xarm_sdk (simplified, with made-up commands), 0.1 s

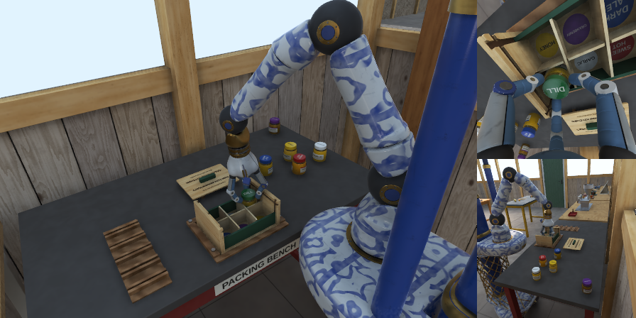R 408 148 76, -1 -13 -99, 83 56 -8, 46, tips 0 -31 147, 27 15 147, -27 16 146. Base. Camera -234 567 660, 73 -45 -52, -54 -84 -5
arm.set_servo_cartesian([408.0, 148.0, 75.7, -175.2, 5.9, 124.4])
arm.set_gripper_position(275)
arm.move_thumb(0.0, -30.9, 146.8)
arm.move_index(26.7, 15.3, 146.9)
arm.move_middle(-26.9, 15.8, 146.3)
base.move(0.0, 0.0, 0.0)

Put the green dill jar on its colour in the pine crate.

arm.set_servo_cartesian([407.6, 147.4, 77.4, -175.2, 5.9, 124.5])
arm.set_gripper_position(294)
arm.move_thumb(0.0, -35.2, 146.8)
arm.move_index(27.2, 15.5, 146.8)
arm.move_middle(-28.1, 16.1, 146.3)
base.move(-0.1, 0.2, 0.0)
